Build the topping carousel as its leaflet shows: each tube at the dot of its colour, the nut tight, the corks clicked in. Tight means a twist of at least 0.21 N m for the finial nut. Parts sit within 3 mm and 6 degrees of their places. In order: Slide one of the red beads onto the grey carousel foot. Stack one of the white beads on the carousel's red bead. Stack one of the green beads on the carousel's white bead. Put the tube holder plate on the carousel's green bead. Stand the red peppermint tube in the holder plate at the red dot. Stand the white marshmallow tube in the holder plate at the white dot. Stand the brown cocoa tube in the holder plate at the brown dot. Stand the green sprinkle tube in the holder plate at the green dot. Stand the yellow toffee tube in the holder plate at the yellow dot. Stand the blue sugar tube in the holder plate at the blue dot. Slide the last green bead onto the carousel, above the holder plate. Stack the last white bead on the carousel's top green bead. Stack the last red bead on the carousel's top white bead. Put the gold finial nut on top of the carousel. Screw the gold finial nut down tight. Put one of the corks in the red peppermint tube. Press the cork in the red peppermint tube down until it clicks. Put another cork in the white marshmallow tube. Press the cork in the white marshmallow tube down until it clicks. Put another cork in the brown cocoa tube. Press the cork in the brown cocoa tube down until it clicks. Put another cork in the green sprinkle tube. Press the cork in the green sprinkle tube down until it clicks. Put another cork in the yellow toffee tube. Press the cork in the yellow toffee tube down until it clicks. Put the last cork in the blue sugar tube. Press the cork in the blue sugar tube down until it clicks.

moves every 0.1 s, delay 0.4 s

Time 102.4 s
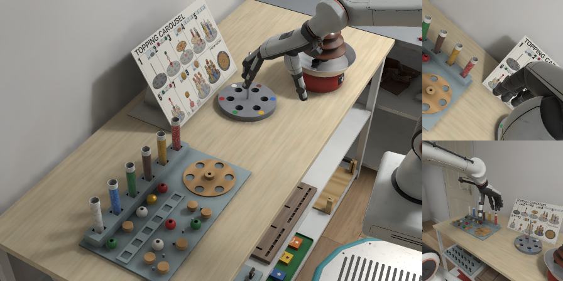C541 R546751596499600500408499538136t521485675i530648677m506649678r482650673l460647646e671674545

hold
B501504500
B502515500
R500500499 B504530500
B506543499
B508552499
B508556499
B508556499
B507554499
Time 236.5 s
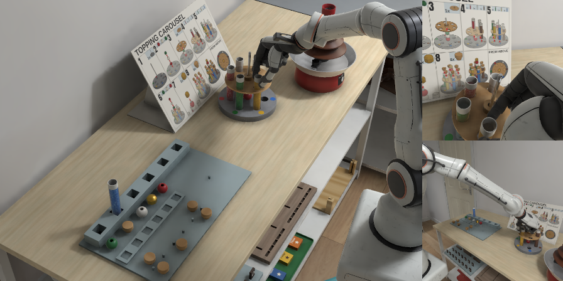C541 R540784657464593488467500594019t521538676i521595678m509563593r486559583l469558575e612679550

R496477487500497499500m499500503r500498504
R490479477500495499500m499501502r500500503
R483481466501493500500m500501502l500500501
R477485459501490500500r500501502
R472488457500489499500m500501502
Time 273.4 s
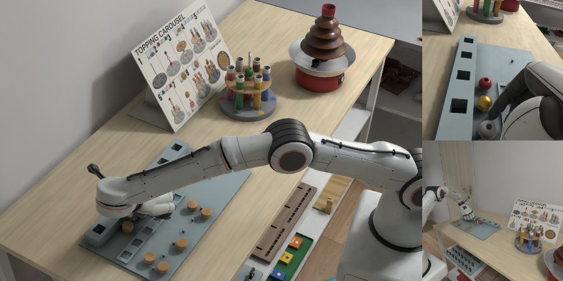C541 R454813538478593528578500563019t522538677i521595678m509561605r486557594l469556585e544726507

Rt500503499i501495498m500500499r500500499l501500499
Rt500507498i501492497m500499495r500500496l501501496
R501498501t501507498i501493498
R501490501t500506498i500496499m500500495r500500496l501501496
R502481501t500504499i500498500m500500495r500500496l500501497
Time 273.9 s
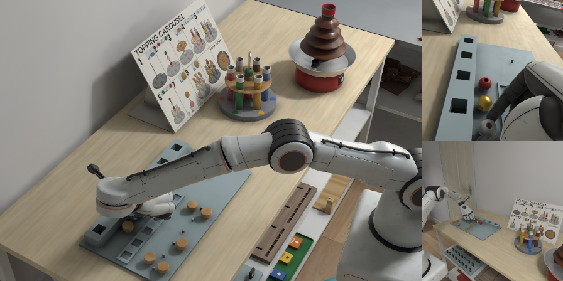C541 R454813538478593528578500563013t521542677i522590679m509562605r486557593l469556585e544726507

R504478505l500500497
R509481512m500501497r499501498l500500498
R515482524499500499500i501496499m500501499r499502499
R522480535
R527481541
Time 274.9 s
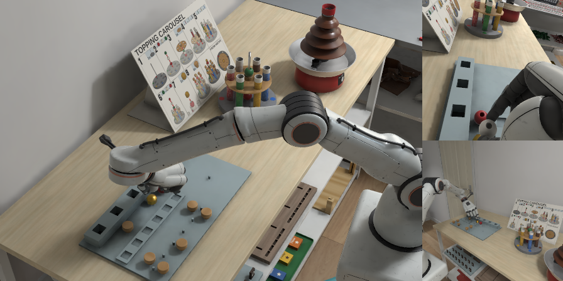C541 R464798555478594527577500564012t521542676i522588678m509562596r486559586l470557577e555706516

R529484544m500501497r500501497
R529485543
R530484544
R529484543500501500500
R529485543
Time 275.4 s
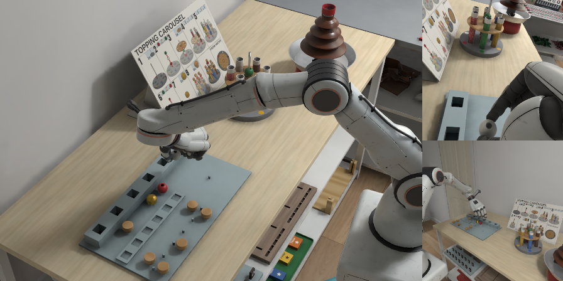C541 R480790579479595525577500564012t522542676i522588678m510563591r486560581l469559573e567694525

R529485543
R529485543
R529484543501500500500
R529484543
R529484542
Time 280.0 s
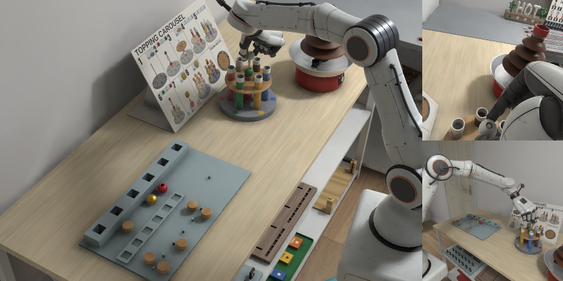C541 R533772668478593528578500563012t522543676i522588678m510564589r486561580l469559573e592687553

hold
Rt500510498i501491498
Rt501512497i502489497
Rt500510498i501491498
Rt500503499i500497499
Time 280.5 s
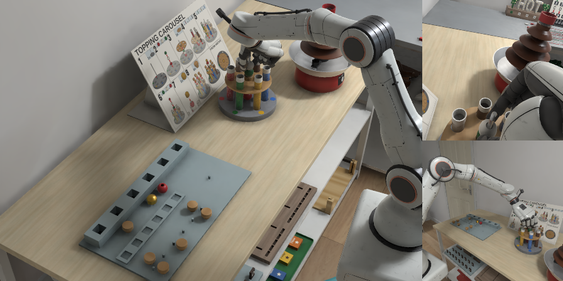C541 R533778668477593528578500563012t522543676i522588678m510564589r485561579l469559572e591688554

Rt500499500i500501500
Rt500498500i500501500
R501500499t500498500i500502500
Rt500497500i500502500
Rt500495500i500506500m500499502r500499502l500499502
Rt500497500m500501505r500500505l500500504
Rm499500507r500498505l501499505
R501497499m500496508r501495506l502497508
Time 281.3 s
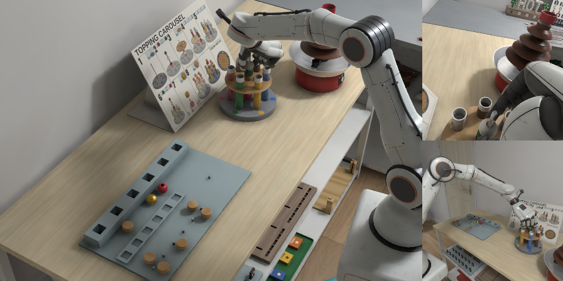C541 R533779668478593528578500563016t522540676i522590678m510564589r485561579l469559572e591688554

R501490499m499498509r501497506
R502484495500499499500m500500507r500498505l501498504
R504483485500496498500m500502505l500500503
R503486474500494497500m500500503r500500503l500500502
R497490464500493497500
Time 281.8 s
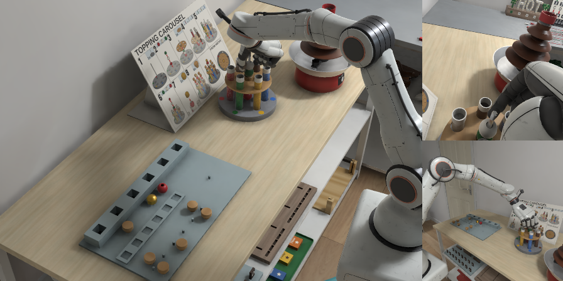C541 R533778668478593528578500563021t522537676i522596678m509561598r486557587l469556580e591687554

R490495457499492497500r500501502
R483501454499491497500
R477506454498491498500
R473509455498491499500
R472510458497491499500
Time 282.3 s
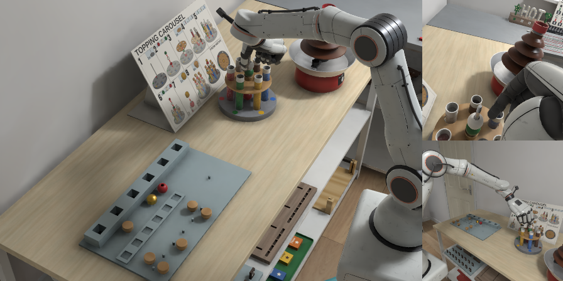C541 R533771656479594526571497570021t522537676i522596678m509562605r486556593l470556584e597681543

R470511459497492500500
R469512458497492500500
R470512459498492500500
R470511459498492500500
R471511459498492500500
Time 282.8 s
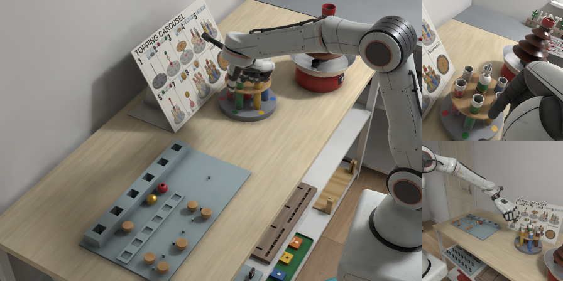C541 R519775632478596520558496581021t522537676i522596678m509561605r486557593l470556584e596678535

R471511459498492500500
R471511459498493499500
R470512458498493499500
R471512459498492500500
R471512458498492500500
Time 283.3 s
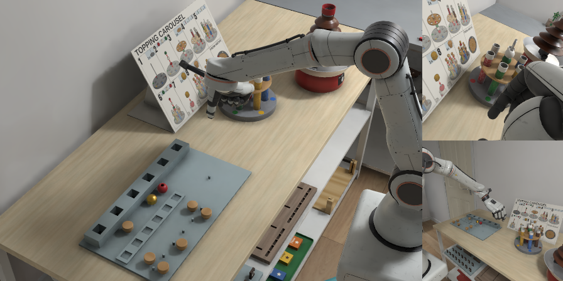C541 R502782609477596515546497589021t522537676i522596678m509561605r486557593l470556584e591679530

R471511459498493500500
R470512459498493500500
R471513459499493499500
R472513459499493499500
R474514462498493500500
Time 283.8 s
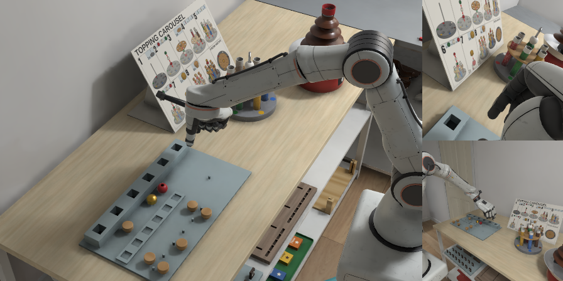C541 R486789586477597510534498594021t522537676i522596678m509561605r486557593l470556584e582683525

R477515466498494500500
R484514478499496501500
R491512488499497501500
R497506496
hold
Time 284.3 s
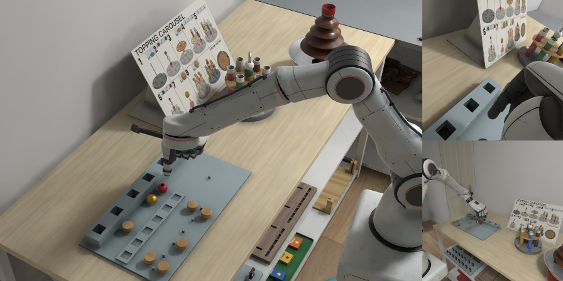C541 R470797563479598506522499598021t522537676i522596678m509561605r486557593l470556584e572690519

hold
hold
R501499500
hold
R501499501
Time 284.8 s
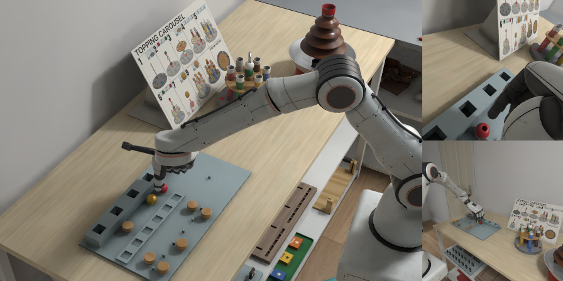C541 R466801558478598504519500598021t522537676i522596678m509561605r486557593l470556584e570691518

hold
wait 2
R502507505
R503515510
R503519510
R502517506
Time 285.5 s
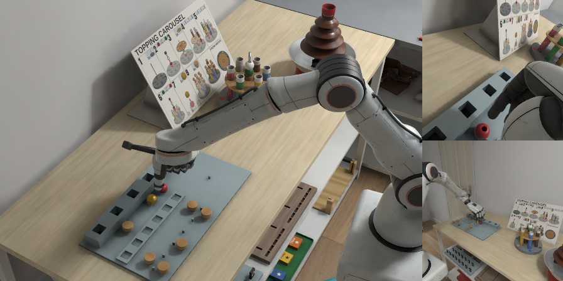C541 R466801559478598504518500598021t522537676i522596678m509561605r486557593l470556584e570691519

R502516503
R502513501
R501507500
hold
hold
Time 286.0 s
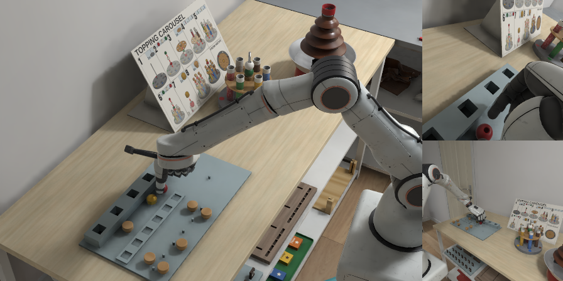C541 R467810562478598504519500598021t522537676i522596678m509561605r486557593l470556584e566694520

hold
Rt500505500i500494500
hold
Ri500494499
Rt500504500i500495499
Ri500497500
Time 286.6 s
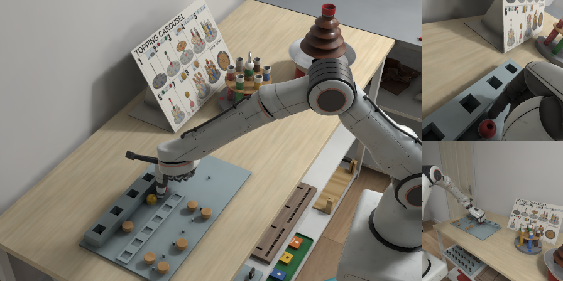C541 R467813562478598504518500598019t522538676i522595678m509561605r486557593l470556584e566695520

Rt500501500i500499500
Rt500504498i500495498m500500497r500501498l501500498
Rt500506498i501493498m500499495r500500496l501501496
R501494501r500500496
R501484501t501507499i501494499m500500495r500500496l501501496
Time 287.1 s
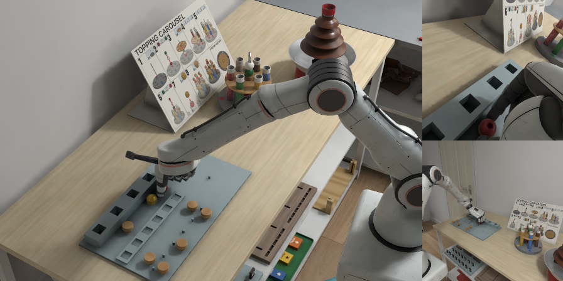C541 R467813562478598504519500598012t522542677i522590678m509561605r486557593l470556584e566695520

R503475504m500500495r500500496l501501497
R506474510500499500500m500500496r500501496l500501497
R512475521499497499500m500500496r500501496l500501497
R519474533499495499500m500500496r499501496l500501497
R524473541499494499500m500500496r499501496l500501497
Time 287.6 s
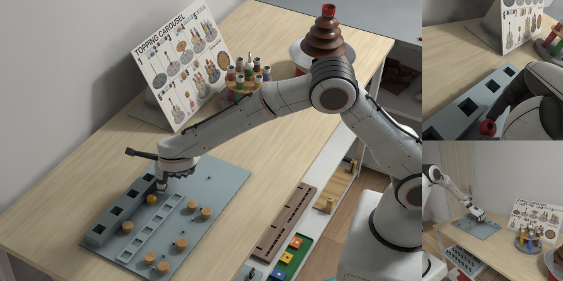C541 R467807563478597504518500598011t521543676i522588678m509561598r486557587l470557579e568693520

R526475543499495498500m500501496l500501497
R526477544499495498500r500502498
R527479544499494499500
R528479544499494500500m500502499r500502499l500500499
R528479544500495500500
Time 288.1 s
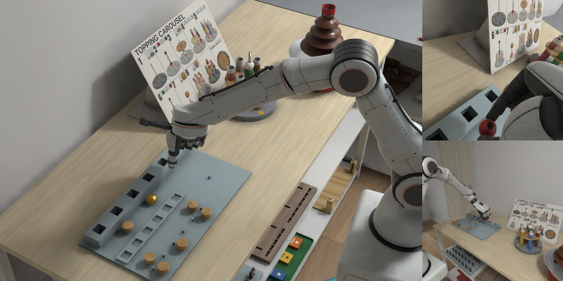C541 R477793580480598501510501599011t522543676i522588678m509562591r486558581l469559574e581684526

R528478545501495500500
R527479544501495500500
R527479543500496500500
R527479542501496500500
R528478543501496501500
